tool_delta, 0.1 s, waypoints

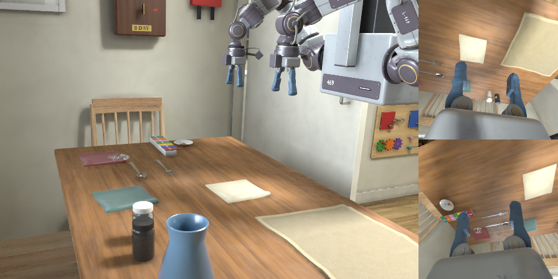R 96 157 1450, 0 100 0, 39 0 -92, 72. L 217 139 1146, 0 100 0, 39 0 -92, 72. Base. Camera 463, 1 25 97, 100 -3 0

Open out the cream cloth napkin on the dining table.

R501501500 L501501500 B518458499
